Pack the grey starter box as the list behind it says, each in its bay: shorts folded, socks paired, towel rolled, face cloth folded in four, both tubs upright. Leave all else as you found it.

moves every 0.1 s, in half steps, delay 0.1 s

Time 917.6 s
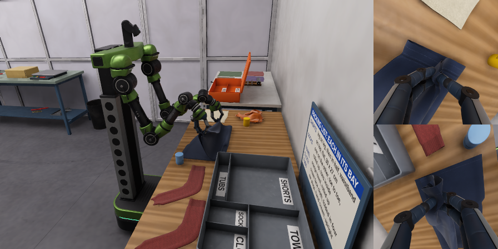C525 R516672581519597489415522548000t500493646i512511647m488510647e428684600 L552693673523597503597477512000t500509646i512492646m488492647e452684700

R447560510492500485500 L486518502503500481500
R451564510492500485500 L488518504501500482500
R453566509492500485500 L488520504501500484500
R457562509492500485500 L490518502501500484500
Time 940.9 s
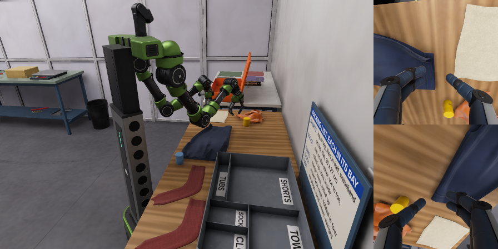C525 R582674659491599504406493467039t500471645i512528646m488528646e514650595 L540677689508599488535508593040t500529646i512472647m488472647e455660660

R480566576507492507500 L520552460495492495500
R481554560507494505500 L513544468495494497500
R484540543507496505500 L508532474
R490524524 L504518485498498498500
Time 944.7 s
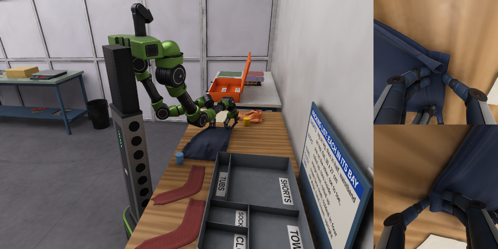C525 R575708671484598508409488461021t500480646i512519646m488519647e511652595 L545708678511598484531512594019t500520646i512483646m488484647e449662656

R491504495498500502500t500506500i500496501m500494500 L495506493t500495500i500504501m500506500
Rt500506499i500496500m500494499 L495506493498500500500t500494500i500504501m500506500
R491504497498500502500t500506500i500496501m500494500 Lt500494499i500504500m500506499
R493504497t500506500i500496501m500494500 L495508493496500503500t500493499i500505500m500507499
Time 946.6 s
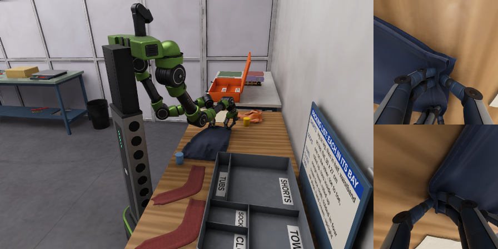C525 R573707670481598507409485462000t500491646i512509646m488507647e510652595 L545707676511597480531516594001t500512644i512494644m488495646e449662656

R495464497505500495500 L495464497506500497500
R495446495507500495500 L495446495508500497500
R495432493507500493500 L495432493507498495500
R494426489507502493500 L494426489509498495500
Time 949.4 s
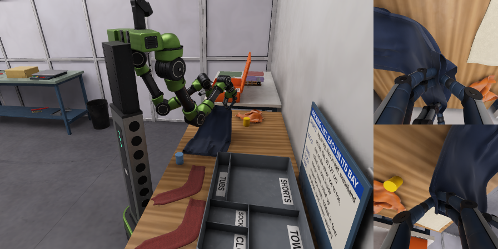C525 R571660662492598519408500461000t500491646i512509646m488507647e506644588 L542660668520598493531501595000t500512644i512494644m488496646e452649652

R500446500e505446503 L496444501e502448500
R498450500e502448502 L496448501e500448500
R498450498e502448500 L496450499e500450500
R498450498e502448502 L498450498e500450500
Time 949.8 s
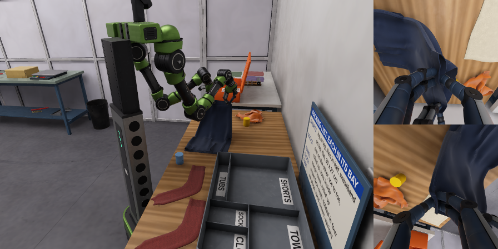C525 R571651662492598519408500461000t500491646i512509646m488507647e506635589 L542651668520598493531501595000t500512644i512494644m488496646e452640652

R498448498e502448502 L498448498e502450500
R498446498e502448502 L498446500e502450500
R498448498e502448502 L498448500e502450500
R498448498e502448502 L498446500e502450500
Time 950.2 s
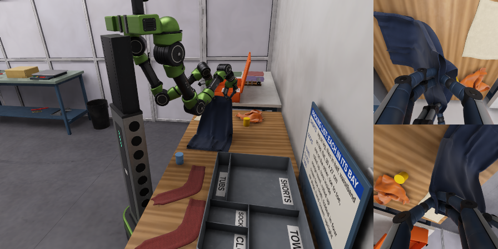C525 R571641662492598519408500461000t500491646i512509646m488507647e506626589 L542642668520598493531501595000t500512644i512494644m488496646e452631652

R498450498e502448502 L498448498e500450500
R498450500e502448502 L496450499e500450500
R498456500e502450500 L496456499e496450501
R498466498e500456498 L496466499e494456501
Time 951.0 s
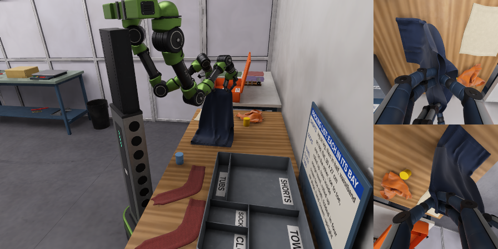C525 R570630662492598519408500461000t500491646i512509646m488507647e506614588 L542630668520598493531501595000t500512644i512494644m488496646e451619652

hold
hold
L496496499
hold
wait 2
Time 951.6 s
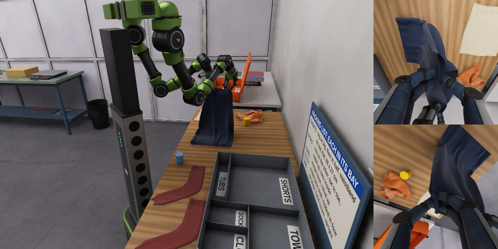C525 R571630662492598519408500461000t500491646i512509646m488507647e506614588 L542630668520598493531501595000t500512644i512494644m488496646e451619652

R498496498 L498496498502500500500
R497488496 L498486498502502498500
R497476492502500498500 L497474496503504495500
R496462488503500495500 L495456495505508493500
R494450485505502495500 L495444491505512493500
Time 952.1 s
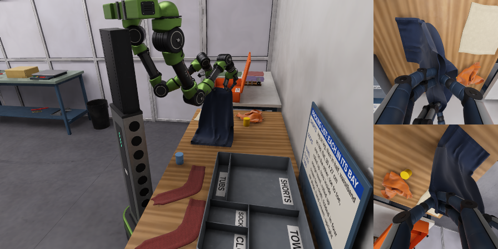C525 R571626661493598520408502461000t500491646i512509646m488507647e506614588 L542626668521597494533498594000t500512644i512494644m488496646e452619652

R493440481507502493500 L494432489507514493500
R493432479507502493500 L496424488507516491500
R495430479507502493500 L496420490509518491500
R495428479507504493500 L496418490508518489500
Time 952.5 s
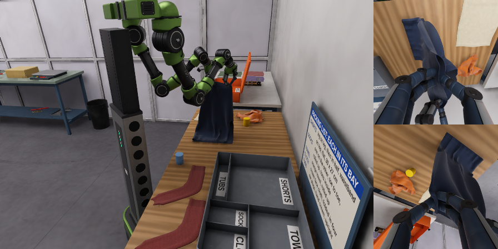C525 R570615658498597525408507463000t500491646i512509646m488507647e507614588 L542614666526596496542492590000t500512644i512494645m488496646e455618651

R493428479507504491500 L495420491508518489500
R493428479507504491500 L495420491508516489500
R493426479507504491500 L497420496507518491500
R493426481507504491500 L500420502507520491500
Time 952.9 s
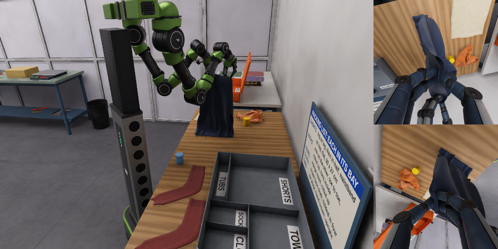C525 R569602654503596529407514465000t500491646i512509646m488507647e508613589 L542600664532595498551485585000t500512644i512494645m488496646e460615651

R492428487505508491500 L504426515505524491500
R491430493504514489500 L508434525503526491500
R488432502504518489500 L511440533501526492500
R487436506502522490500 L512442537498526490500
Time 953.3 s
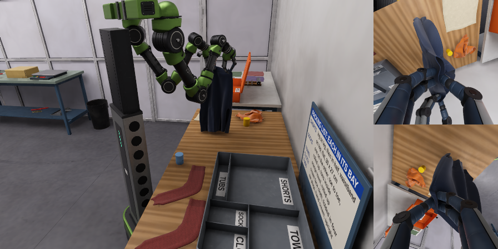C525 R568590653511594532406521473000t500491646i512509646m488507647e510610593 L544588668536593495562480576000t500512644i512494645m488496646e466612654

R487438508502522490500 L512444537498526490500
R487440508502524490500m500479489 L512444537501526492500
R489440510502522490500 L511444535501526492500
R487442508502522490500 L513446534501526492500
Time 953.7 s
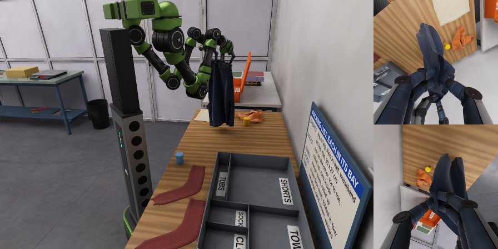C525 R566579655522593531405527487000t500491646i512510647m488507647e510607600 L547578675539591488573477565000t500511644i512493645m488496646e473607661

R489444508502522490500 L513448532499524492500
R489450506500520490500 L511454531499522494500
R491460505501516492500 L508462523499518494500
R494470503501512494500 L505470517499514496500
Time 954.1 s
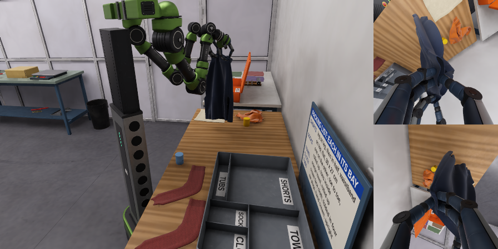C525 R565570656531591529405533499000t500491646i512510647m488507647e510602607 L549570680540590482580475554000t500511644i512493645m488496646e477602669

R496482501
hold
R497496496 L498494498
hold
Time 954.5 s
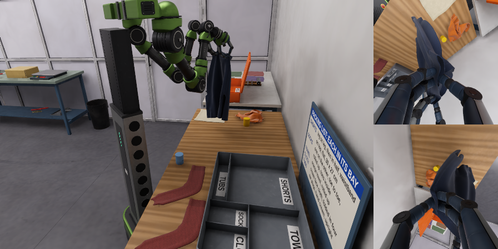C525 R565568657533590529406534502000t500491646i512510647m488507647e510601609 L550568681540590481582474551000t500511644i512493645m488496646e479601671

L498496498
hold
hold
hold
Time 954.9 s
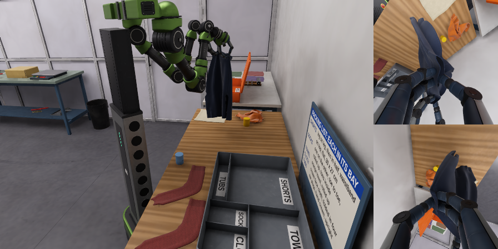C525 R565568657533590529406534502000t500491646i512510647m488507647e510601609 L550568681540590481582474551000t500511644i512493645m488496646e479601671

hold
hold
hold
hold
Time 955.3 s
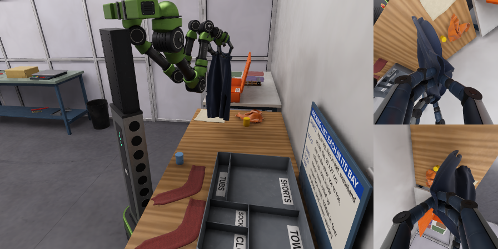C525 R565568657533590529406534502000t500491646i512510647m488507647e510601609 L550568681540590481582474551000t500511644i512493645m488496646e479601671

hold
hold
hold
hold
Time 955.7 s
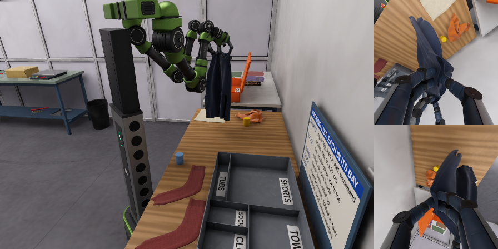C525 R565568657533590529406534502000t500491646i512510647m488507647e510601609 L550568681540590481582474551000t500511644i512493645m488496646e479601671

hold
hold
hold
hold
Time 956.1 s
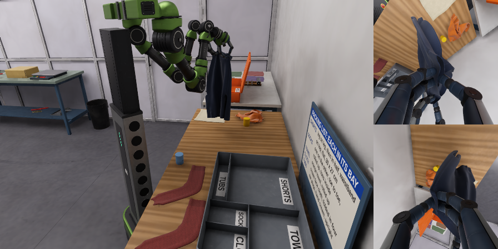C525 R565568657533590529406534502000t500491646i512510647m488507647e510601609 L550568681540590481582474551000t500511644i512493645m488496646e479601671

hold
hold
hold
hold
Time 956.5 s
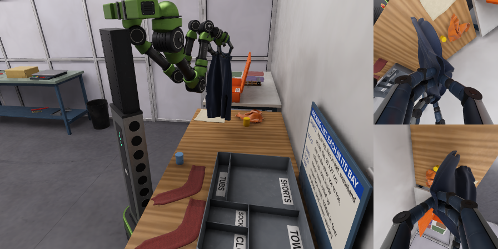C525 R565568657533590529406534502000t500491646i512510647m488507647e510601609 L550568681540590481582474551000t500511644i512493645m488496646e479601671

hold
hold
hold
hold
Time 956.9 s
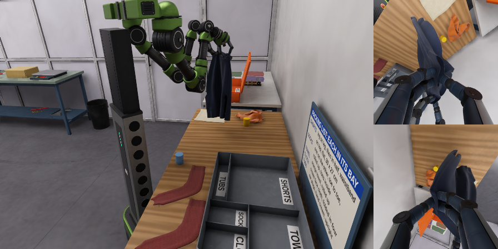C525 R565568657533590529406534502000t500491646i512510647m488507647e510601609 L550568681540590481582474551000t500511644i512493645m488496646e479601671

hold
hold
hold
hold
hold
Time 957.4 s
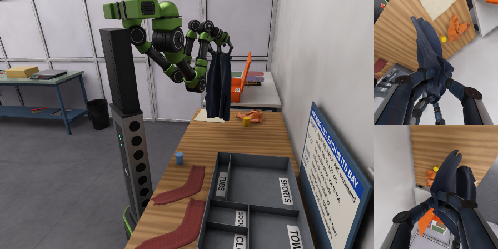C525 R565568657533590529406534502000t500491646i512510647m488507647e510601609 L550568681540590481582474551000t500511644i512493645m488496646e479601671

hold
hold
hold
hold
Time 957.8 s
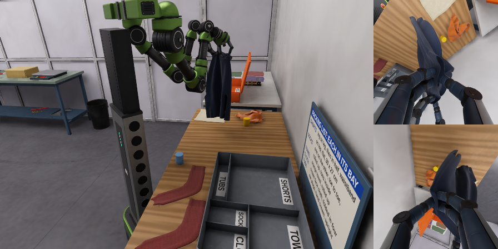C525 R565568657533590529406534502000t500491646i512510647m488507647e510601609 L550568681540590481582474551000t500511644i512493645m488496646e479601671

hold
hold
hold
hold
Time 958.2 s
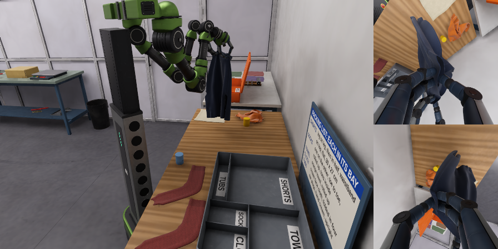C525 R565568657533590529406534502000t500491646i512510647m488507647e510601609 L550568681540590481582474551000t500511644i512493645m488496646e479601671

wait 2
B500499499
B497496493
B493491483
B488484472
B483477461
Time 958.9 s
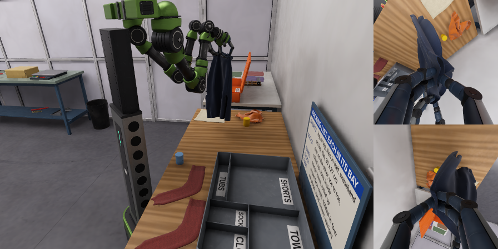C525 R567568650534590527406534505000t500491646i512510647m488507647e510601600 L553569675540589479584474548000t500511644i512493645m488496646e482601664

B478472451
B474468442
B471464435
B469461430
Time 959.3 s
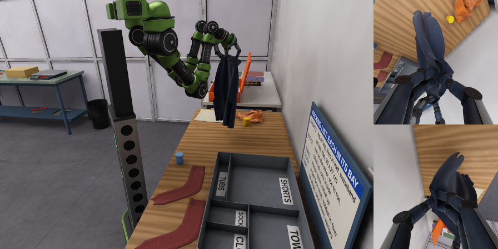C525 R572568610538590522408534520000t500491646i512510647m488507647e507601569 L562568637536590473590474534000t500511644i512493645m488496646e490601636

B467459426
B466458423
B465458422
B466458424
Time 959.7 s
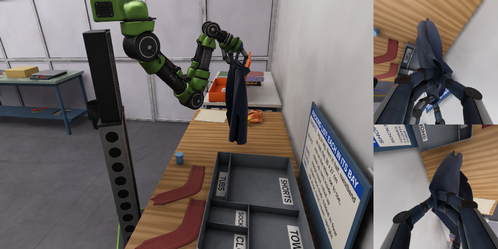C525 R568568555542590512415534540000t500491646i512510647m488506647e495601529 L564568584529590466596474513000t500511644i512493645m488496646e494601598

L494496501500500498500 B467460427
B470462431
B473466438
B476470446
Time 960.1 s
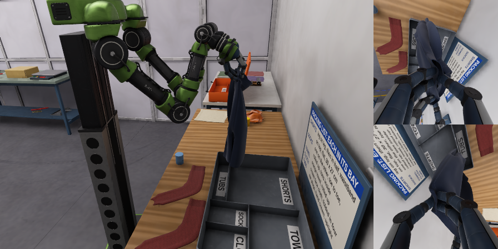C525 R552568503543590503426534558000t500491646i512510647m488506646e477601496 L554568532521590461596474492000t500511644i512493645m488496646e490601564

B480475455
B485480465
B490486475
Li500516492 B495493487
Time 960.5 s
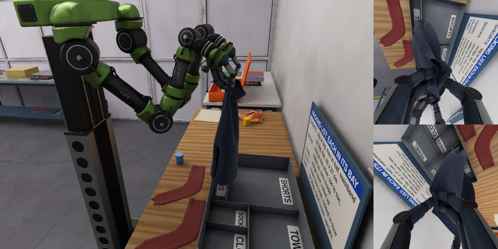C525 R537568476544590498434534567000t500492646i512510647m488506646e464601480 L544568504516589458594474480000t500511644i512493645m488496646e485601546

hold
hold
hold
hold
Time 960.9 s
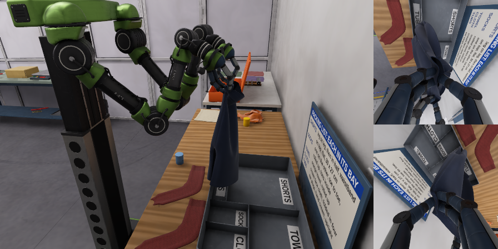C525 R537568474543590497434534568000t500492646i512510647m488506646e463601479 L544568502515589458594474479000t500511644i512493645m488496646e485601545

hold
hold
hold
hold
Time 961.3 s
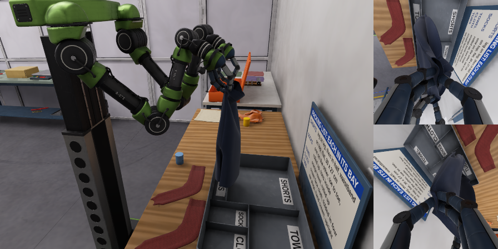C525 R536568474543590497435534568000t500492646i512510647m488506646e463601480 L543568502516589458594473479000t500511644i512493645m488496646e485601545

hold
hold
hold
hold
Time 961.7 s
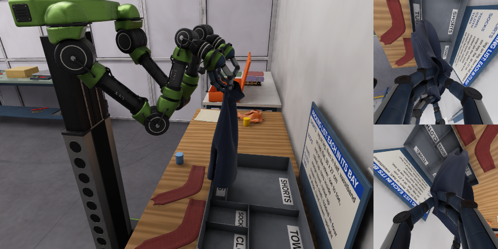C525 R536568474543590497434534568000t500492646i512510647m488506646e463601479 L543568502515589458594474479000t500511644i512493645m488496646e485601545

hold
L496498499
hold
hold
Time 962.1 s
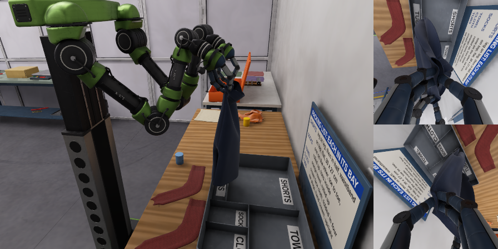C525 R536568474543590497434534568000t500492646i512510647m488506646e463601480 L543568502516589458594474479000t500511644i512493645m488496646e485601545

hold
hold
hold
hold
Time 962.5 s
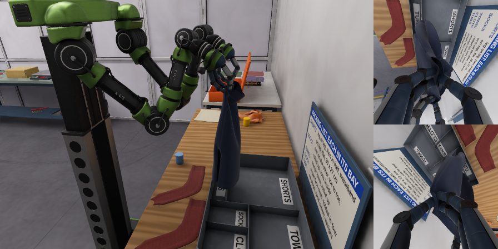C525 R536568474543590497434534568000t500492646i512510647m488506646e463601480 L543568502515589458594474479000t500511644i512493645m488496646e485601545

hold
hold
hold
hold
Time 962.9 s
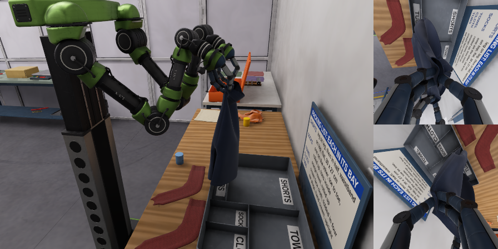C525 R536568474543590497434534568000t500492646i512510647m488506646e463601480 L543568502515589458594474479000t500511644i512493645m488496646e485601545

hold
hold
hold
hold
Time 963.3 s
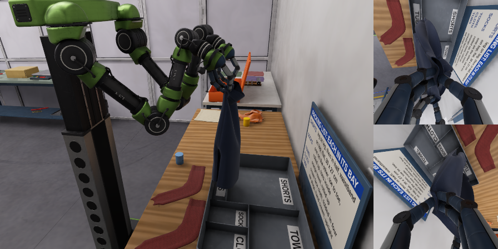C525 R536568474543590497434534568000t500492646i512510647m488506646e463601480 L543568502515589458594474479000t500511644i512493645m488496646e485601545

hold
hold
hold
hold
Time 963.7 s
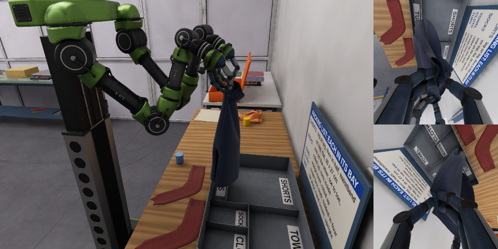C525 R536568474543590497434534568000t500492646i512510647m488506646e463601480 L543568502515589458594474479000t500511644i512493645m488496646e485601545

hold
hold
hold
hold
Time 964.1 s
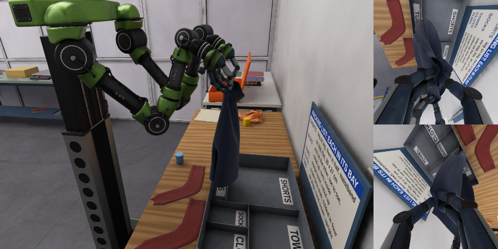C525 R536568474543590497434534568000t500492646i512510647m488506646e463601480 L543568502515589458594474479000t500511644i512493645m488496646e485601545

hold
hold
hold
hold
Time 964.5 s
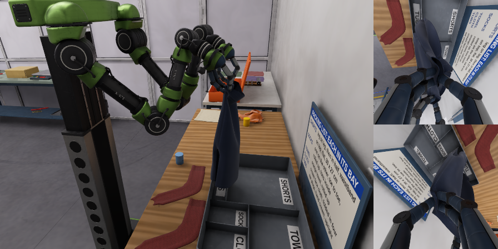C525 R536568474543590497434534568000t500492646i512510647m488506646e463601480 L543568502515589458594474479000t500511644i512493645m488496646e485601545

hold
hold
hold
hold
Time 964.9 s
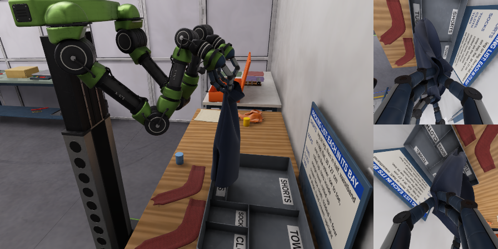C525 R536568474543590497434534568000t500492646i512510647m488506646e463601480 L543568502515589458594474479000t500511644i512493645m488496646e485601545

hold
hold
hold
hold
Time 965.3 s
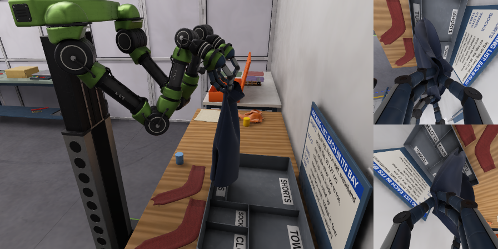C525 R536568474543590497434534568000t500492646i512510647m488506646e463601480 L543568502515589458594474479000t500511644i512493645m488496646e485601545

hold
hold
R496502501 L496500501
R496514501e502514498 L496512501e502514500
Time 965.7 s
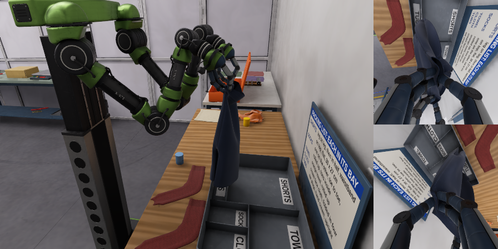C525 R536568474543590497434534568000t500492646i512510647m488506646e463601479 L543568502515589458594474479000t500511644i512493645m488496646e485601545

R496530501e502532498 L496528501e502530500
R498546500e500546498 L498546500e500546502
R498558498e493556497 L498558500e495554505
R498558498e495554497 L498556500e497554505
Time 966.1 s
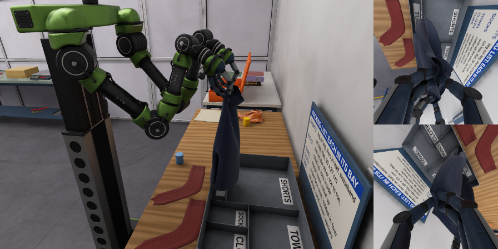C525 R536576474543590497434534568000t500492646i512510647m488506646e462609479 L543576502515589458594474479000t500511644i512493645m488496646e484608546

R496554499e497554496 L496552501e498552502
R496546501e502548500 L496546501e502548500
R496546501e502548500 L496546501e502548500
R498548500e502548498 L496548501e502548500
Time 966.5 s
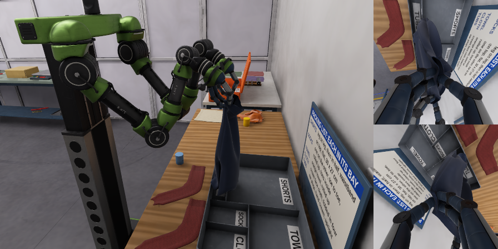C525 R536586474543590497435534568000t500492646i512510647m488506646e462618479 L543586502516589458594474479000t500511644i512493645m488496646e484618546

R498548500e502548498 L498546502e504548499
R498538498e508544501 L498538500e510542496
R496522499e510528500 L498522500e512528496
hold
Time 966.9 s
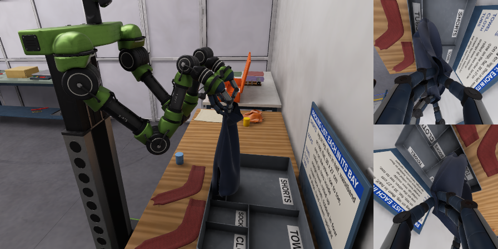C525 R536593474543590497434534567000t500492646i512510647m488506646e463626479 L543593502515589458594474479000t500511644i512493645m488496646e485626545

hold
hold
R496500501
hold
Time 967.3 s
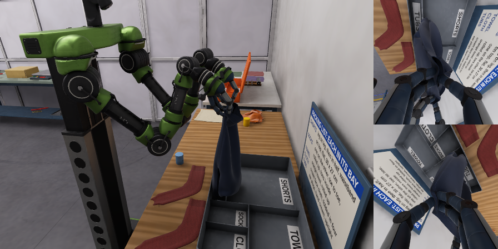C525 R536593474543590497435534568000t500492646i512510647m488506646e463626479 L543593502515589458594474479000t500511644i512493645m488496646e485626545

hold
hold
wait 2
R504504497500500502500 L502504500502500500500
R512512496503500504500 L510512498502500502500
